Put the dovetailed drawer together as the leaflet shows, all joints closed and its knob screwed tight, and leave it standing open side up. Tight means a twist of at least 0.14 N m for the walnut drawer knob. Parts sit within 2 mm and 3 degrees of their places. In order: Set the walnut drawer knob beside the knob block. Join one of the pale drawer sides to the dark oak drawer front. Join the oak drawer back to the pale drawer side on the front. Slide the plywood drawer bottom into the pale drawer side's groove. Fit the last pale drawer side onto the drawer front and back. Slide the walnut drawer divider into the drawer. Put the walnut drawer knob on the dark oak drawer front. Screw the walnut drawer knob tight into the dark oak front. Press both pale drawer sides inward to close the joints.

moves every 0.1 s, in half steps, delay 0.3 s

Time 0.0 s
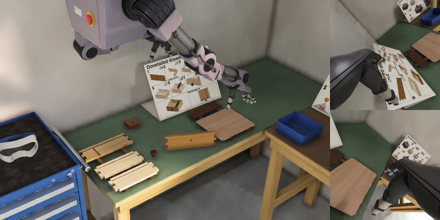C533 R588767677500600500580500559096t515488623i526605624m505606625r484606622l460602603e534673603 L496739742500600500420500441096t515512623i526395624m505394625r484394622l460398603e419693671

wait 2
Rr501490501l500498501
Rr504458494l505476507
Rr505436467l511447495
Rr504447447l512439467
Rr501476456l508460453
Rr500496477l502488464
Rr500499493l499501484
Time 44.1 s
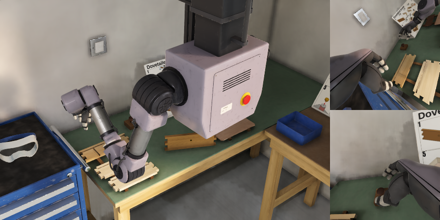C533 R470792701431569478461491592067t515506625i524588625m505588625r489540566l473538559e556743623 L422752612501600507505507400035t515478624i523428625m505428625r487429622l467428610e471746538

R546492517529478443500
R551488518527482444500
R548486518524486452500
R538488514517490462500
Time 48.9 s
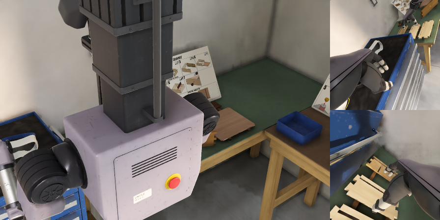C533 R447791617499600500440500580096t515491624i526604625m505602625r489543595l474535578e499741527 L369749522500600500500500400035t515478624i523428625m505428625r487429622l467428610e411746448

Rr499513498l497512495
Rl499504498
hold
hold
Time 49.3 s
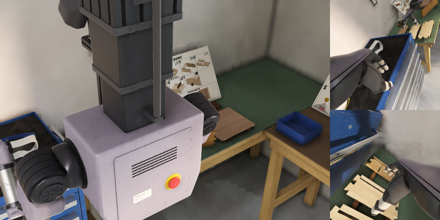C533 R447791617499600500440500580096t515488623i526606624m505606625r484602622l461600604e499741527 L369749522500600500500500400035t515478624i523428625m505428625r487429622l467428610e411746448

R501516498t500502501i499493501m500497500r500496500l500498501
R502536497t500504501m500495500r501494500l501497502
R503562495t500504501
R503576495501500498500m500499500l501498501
R502572497t500507502i500497501m500499500l500498501
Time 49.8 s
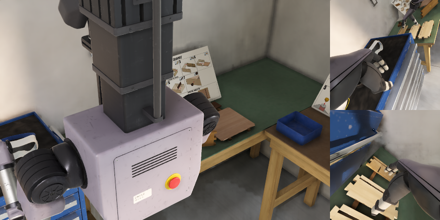C533 R447792617499600500440500580096t515489623i526602625m505605625r484604621l461601604e499741527 L369749522500600500500500400035t515478624i523428625m505428625r487429622l467428610e411746448

R501558498t500501500i500498500m500499500r500498500
R500540500t500503500i499495500m500495500r501494500l501497501
R500526500m500495500l501496502
R500512500t500503500i500495500m500495500r501494500l501496502
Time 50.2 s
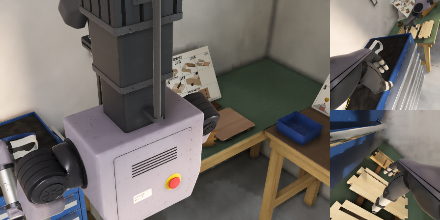C533 R447805616500600500440500580092t515493624i525598625m505602625r484600621l461597606e499741528 L369749522500600500500500400035t515478624i523428625m505428625r487429622l467428610e411746448

Rt500504500i499495500m500495500r501494500l501496502
Rt500504500i500499500m500495500r501494500l501496502
Rt500504500i500501500m500495500r501494500
Rt500499500m500495500r500499500l501496501
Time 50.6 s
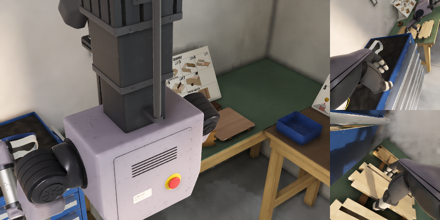C533 R447811616500600500440500580083t515497625i525593625m505596625r485593621l462592608e498740529 L369749522500600500500500400035t515478624i523428625m505428625r487429622l467428610e411746448

Rm500495500l501496500
Rt500502500i500499500m500499500r500499500l500500499
Rt501522501i499490501m500497500r500497500
Rt502540497i499481500m500493499r500495500
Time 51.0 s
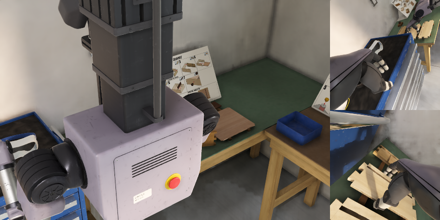C533 R447811616500600500440500580079t515498624i525593625m505591625r485590621l464586610e498740529 L369749522500600500500500400035t515478624i523428625m505428625r487429622l467428610e411746448

R500500500t502548493i498476498m500488498r501493500
Rm500487498
Ri498475498m500485498r501492500l499503499
hold
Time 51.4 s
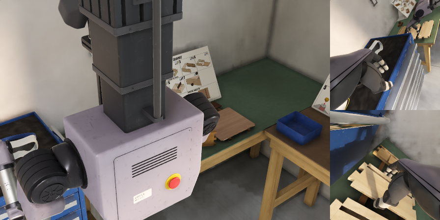C533 R447811616500600500440500580075t516501625i524590626m505591625r485590621l465582611e498740529 L369749522500600500500500400035t515478624i523428625m505428625r487429622l467428610e411746448

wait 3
R500500503
hold
R500498503
hold
hold
R500488500
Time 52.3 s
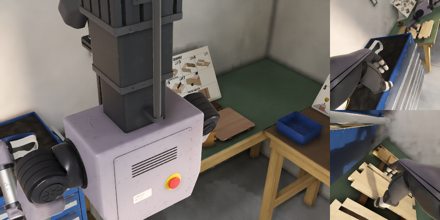C533 R447811616500600500440500580074t515502625i524590625m505590625r485590621l465582611e498740529 L369749522500600500500500400035t515478624i523428625m505428625r487429622l467428610e411746448

R500474500
R500444500
R500416500
R499394502
R499392502
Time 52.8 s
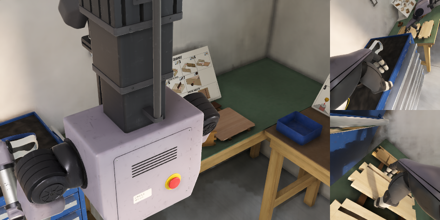C533 R447809617500600500440500580074t515502625i524590625m505590625r485590621l465582611e499740529 L369749522500600500500500400035t515478624i523428625m505428625r487429622l467428610e411746448

R500406500
R500434500
R500466500
hold
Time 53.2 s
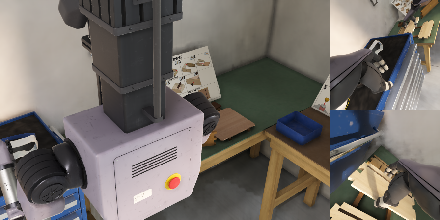C533 R447790617500600500440500580074t515502625i524590625m505590625r485590621l465582611e499742526 L369749522500600500500500400035t515478624i523428625m505428625r487429622l467428610e411746448

hold
Rt504546492
B500499500
B500494497
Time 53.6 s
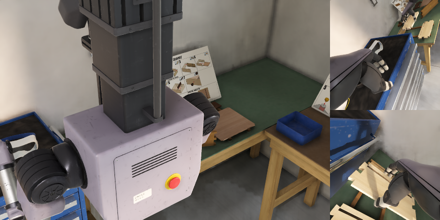C533 R448781617500600500440500580074t515502625i524590625m505590625r485590621l465582611e499741526 L369749522500600500500500400035t515478624i523428625m505428625r487429622l467428610e411746448

B501483490
B501471483
B502459476
R505498503 B502449470
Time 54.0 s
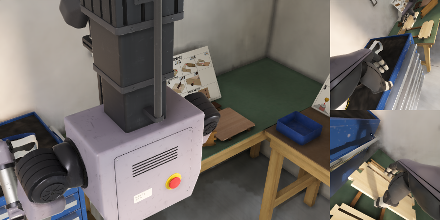C533 R449781617500600500441500581074t515502625i524590625m505590625r485590621l465582611e499741527 L370749523500600500499500400035t515478624i523428625m505428625r487429622l467428610e411746448

B502441466
B501436463
B501432460
B501429458
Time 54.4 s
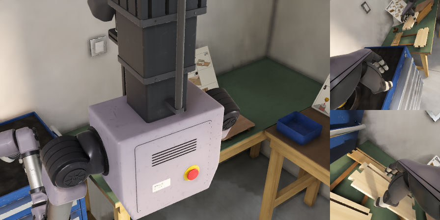C533 R480781632500600500448500585074t515502625i524590625m505590625r485590621l465583611e523741538 L393749545500600500491500400035t515478624i523428625m505428625r487429622l467428610e428746468

B502430459
B502435462
B501440465
B501448470
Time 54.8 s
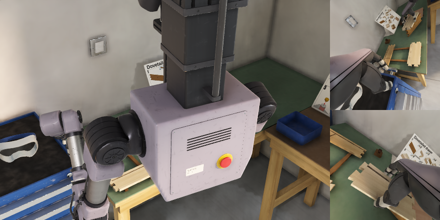C533 R524781648500600500458500591074t515502625i524590625m505590625r485590621l464583611e555741549 L428750571500600500480500402035t515478624i523428625m505428625r487429622l467428610e453746490

B501457475
B501470482
B501482489
hold
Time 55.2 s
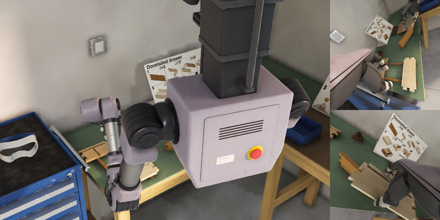C533 R559781657500600500466500594074t515502625i524590625m505590625r485590621l464583611e580741555 L456750589500600500471500404035t515478624i523428625m505428625r487429622l467428610e474746506

hold
hold
hold
hold
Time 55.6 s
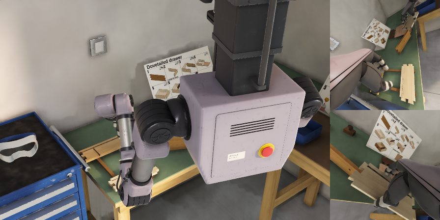C533 R565781658500600500468500595074t515502625i524590625m505590625r485590621l464583611e586741556 L461749592500600500469500405035t515478624i523428625m505428625r487429622l467428610e478746509

hold
hold
R492498499496504505500 L506496508500506500500
R484498499491510510500 L515490519501514498500
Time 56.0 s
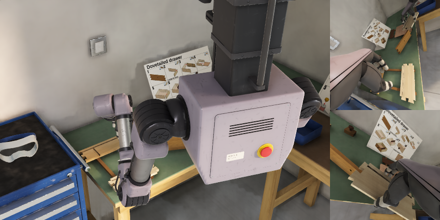C533 R565781658500600500468500595074t515502625i524590625m505590625r485590621l464583611e586741556 L461749592500600500469500405035t515478624i523428625m505428625r487429622l467428610e478746509

R468498496484518518500 L526486536499526496500
R456498494477526526500 L539484548500538494500
R444500493469532532500 L556486562503550490500
R441498494464536535500 L568492570507558490500
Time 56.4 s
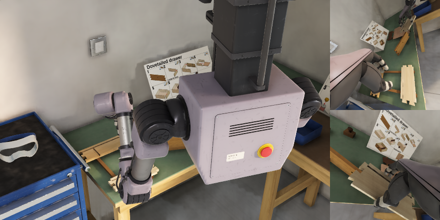C533 R562781657495600496472503596074t515502625i524590625m505590625r485590621l464584611e585741557 L463748594501600500463500407035t515478624i523428625m505428625r487429622l467428610e479746511

R436496490462538534500 L578502571510560488500
R438496489461538532500 L582512566512558487500
R437496486459540531500 L588522559516556484500
R438496489457540528500 L587528555517554485500
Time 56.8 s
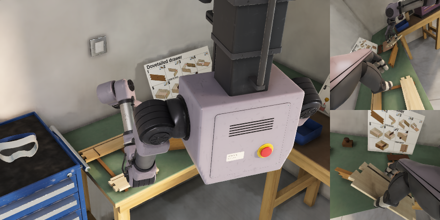C533 R550781655470593478492520598074t515502625i524590625m505590625r485590621l464584611e581738561 L475746607507600501433506426035t515478624i523428625m505428625r487429622l467428610e483741526

R437494488456540526500 L585536548520550483500
R435494486453542523500 L581542542519546485500
R438492484450542520500 L566544531516536488500
R438492483448544519500 L548540521511524491500
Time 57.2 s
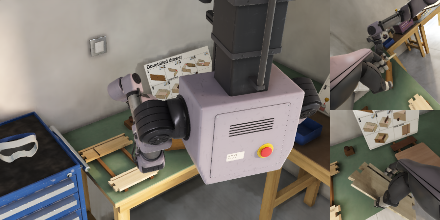C533 R536780652444575466512548587074t515502625i524590625m505590625r485590621l464584611e577734566 L494751619519598507411520459035t515478624i523428625m505428625r487429622l467428610e490735538

R438494483445544516500 L528530511506514494500
R438496478443542513500 L513520504503506497500
R447496481447538508500 L504510501503502499500
R455498482453532504500
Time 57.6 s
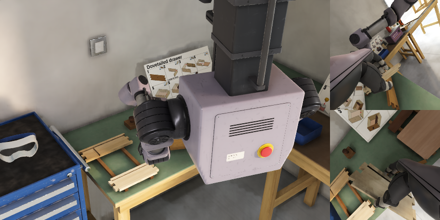C533 R522777649423552464525577558074t515502625i524590625m505590625r485590621l464584611e573729571 L507759625529595510406530483035t515478624i523428625m505428625r487429622l467428610e495731544

R466500487466524502500
R478500491479516502500
R491500495489508501500
hold
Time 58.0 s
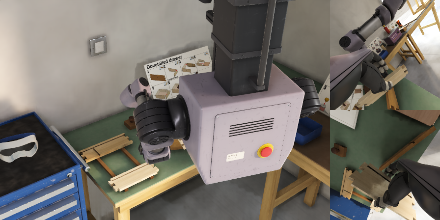C533 R511776645412535469530593520074t515502625i524590625m505590625r485590621l464584611e569723575 L508761625530595511406531486035t515478624i523428625m505428625r487429622l467428610e495731544

hold
hold
L502508501
L504518501
L509530505
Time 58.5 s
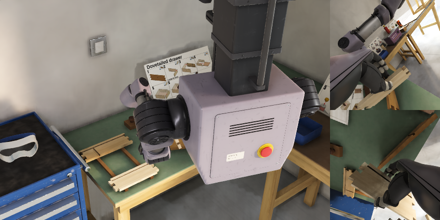C533 R509776645410533472530595512074t515502625i524590625m505591625r485590621l464584611e568722576 L508761625530595511406531485035t515478624i523428625m505428625r487429622l467428610e495731544

L513538506501500498500
L513540504
L511536504t500498500i500502500m500502500r500502500l500501500
L508526502500500500500t500495500i499505500m500505500r500505500l501505500
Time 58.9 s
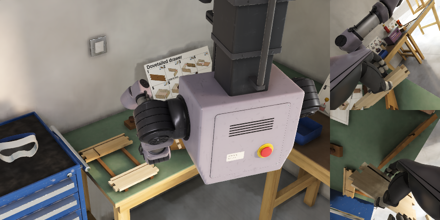C533 R509776645410533472530594512074t515502625i524590625m505591625r485590621l464584611e568722576 L509766626530595511406531485035t515478624i523428625m505428625r487429622l467428610e495730545

L505516504
L501508503t500496500i499506500m500505500r500505500l501505500
Lt500496500i499506500m500505500r500505500l501505500
Rt503545493m500486499l500501499 Lt500496500i499506500m500505500r500505500l501506500
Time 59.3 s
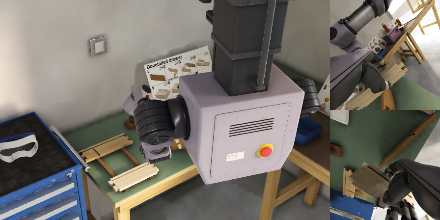C533 R509776645410533472530594512074t515502625i524590625m505591625r485590621l464584611e568722576 L511772626531594511406532486031t515476624i523430626m505430625r487431622l467429610e496730545

Lt500496500i499506500m500505500r500505500l501506500
Lt500496500i499506500m500505500r500505500l501506500
Lt500496500i499506500m500505500r500505500l501506500
Lt500496500i500501499m500505500r500505500l501506500
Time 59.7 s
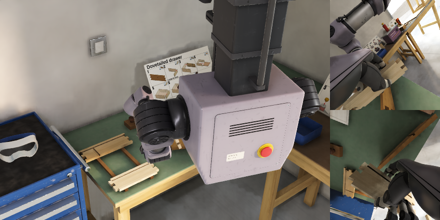C533 R509776645410533472530594512074t515502625i524590625m505591625r485590621l464583611e568722576 L511773626531594511406532486017t515470624i522438626m505437625r488438622l469437610e496730545

Lt500498500i500500499m500505500r500505500l501506500
Lt500501500m500505500r500506500
Lt501492497i499507498m500502498
Lt503475490i499515495m500506496r500504498
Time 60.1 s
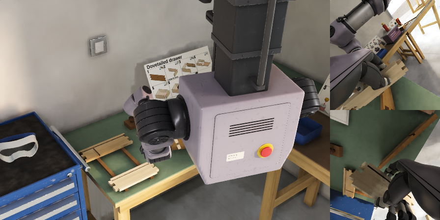C533 R509776645410533472530594512074t515502625i524590625m505591625r485590621l465581611e568722576 L511773626531594511406532486010t515467625i521442626m505442625r488443622l470443610e496730545

L500500500t505461480i498521491m500509494r500506497
Lt505459478i498522490m500510495r501507497
Lr500506497
L500500500t505461479i498523489r501507497
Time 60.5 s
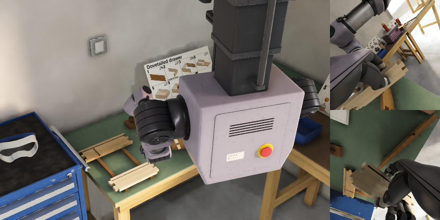C533 R509776645410533472530594512074t515502625i524590625m505591625r485590621l465581611e568722576 L511773626531594511406532486007t515466624i521443625m505444625r489447622l471447610e496730545

Lm500511495
Rt502534497i499481500m500489499r500494500l500500499
Rt501512500i500494500m500496500r500498500l500501500
Rt500499500i500501500m500501500r500501500l500501500
hold
Ri500501500m500501500r500501500l500502499
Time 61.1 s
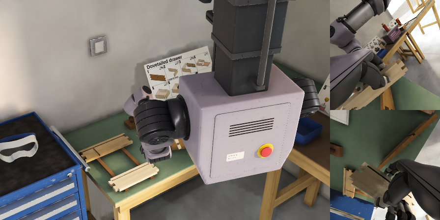C533 R509776645410533472530595512075t515502625i524591626m505591626r485591621l465580611e568722576 L511773626531594511406532486006t515464624i521443625m505444625r489446622l471447610e496730545

Rt500500501m500501500r500501500l500502499
Rt500498500i500503500m500503500r500503500l499504499
Rt500493500i501508500m500508500r499508500l498512497
Rt501492499i501511500m500509500r499509500l497516495
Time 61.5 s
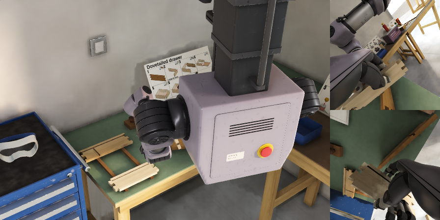C533 R509776645410533472530595512079t515499625i525593625m505593626r485593621l465580611e568722576 L511773626531594511406532486006t515464624i521443625m505444625r489446622l471447610e496730545

Ri501506500
Rt500498500l498508497
Rl499505498
hold
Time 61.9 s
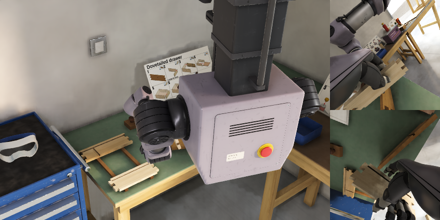C533 R509776645410533472530595512095t515492624i526602625m505601626r484601621l462592608e568722576 L511773626531595511406532486005t515464624i521443625m505444625r489446622l471447610e496730545

hold
R502500501
hold
R503500503
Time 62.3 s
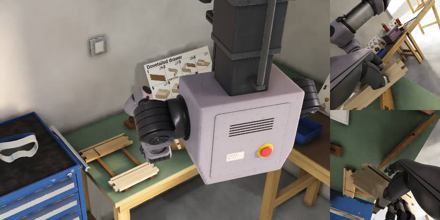C533 R509776645410533472530594512096t515491624i526602625m505602626r484602621l461599605e568722576 L511773626531595511406532486005t515464624i521443625m505444625r489446622l471447610e496730545

R507498504
R515494505
R525494508504498501500
R530496512510494503500 L498500499
R532502517520486502500 L488504498496496505500
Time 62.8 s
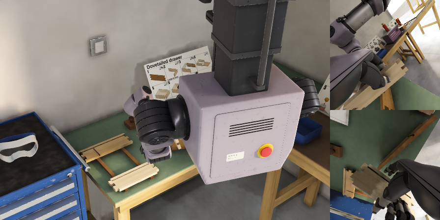C533 R510776645410533472530594512096t515491624i526602625m505602626r484602621l461599605e568722576 L511773626531594511406532486005t515464624i521443625m505444625r489446622l471447610e496730545

R532508519530480503500t500502501i500498500m500499500r500497500 L474508496494490511500
R532516519542472505500t500505501i500495500m500496500r501494500l500498501 L450516492490478518500
R534520517551468504500t500508500i499492500m500492500r501491500l501495502 L430522488486470525500
R540518521556464501500t500510500i499491500m500490500r501490500l502493503 L414524485482466530500
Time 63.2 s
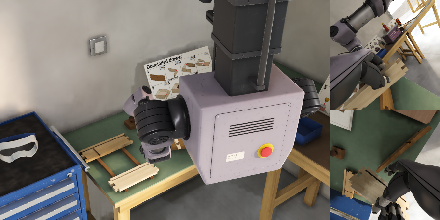C533 R516775647411534470529594520096t515491624i526602625m505602626r484602621l461599605e572724576 L510773626530595510406531484005t515464624i521443625m505444625r489446622l471447610e496730545

R541514522557462499500t500509500i499490500m500489500r501489500l502492503 L416520486484466531500
R541510522556464497500t500510500i499489500m500489500r501489500l501494503 L437514488488474524500
R540512519557464493500t500510500i499489500m500489500r501489500l502493502 L458508493493484517500t506462479i498524488r501508496
R532510517556464490500t500509500i499489500m500489500r501489500l502491501 L480504498497492510500
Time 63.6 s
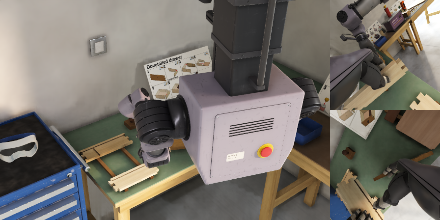C533 R523779651418543464518581555080t515500625i525594626m505595626r485593621l462594607e576728574 L497777624513599505407514465005t515464624i521443625m505444625r489446622l471447610e494733542

R527508515556466488500t500509500i499490500m500489500r500495500l502490500 L492500499
R522508511553468485500t500509500i500495500m500495500r500495500l501493499
R517508507549470484500t500503500i500499500r500497500l501494499
R508506507548470482500t501509499i499493499m500496499
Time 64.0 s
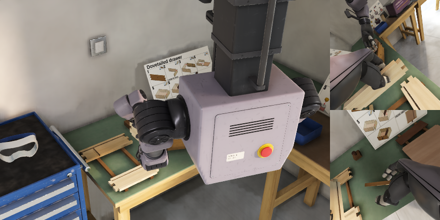C533 R532782655432564465500548588052t515512625i523579626m505580626r486578621l465582611e581733569 L486780622500600500412500452005t515464624i521443625m505444625r489447622l471447610e493734540

R505504506546472481500t500500499i500498500m500498500r500499500l500500499
R499504502541474482500t500502500i500498500r500499500l500499500
R496504501535478484500i500502500
R494502500525484487500 Lt505463480m500510495
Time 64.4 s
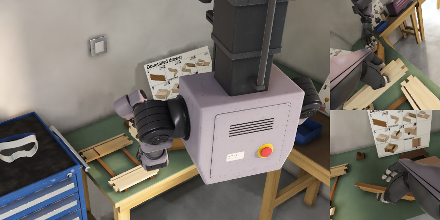C533 R536784657447582478484516597038t515520625i523572625m505574625r487574621l466575609e581736564 L487780622500600500412500452005t516464624i521443625m505444625r489447622l471447610e493734540

R496500501517490493500m500499500
R498500499509496497500
hold
hold
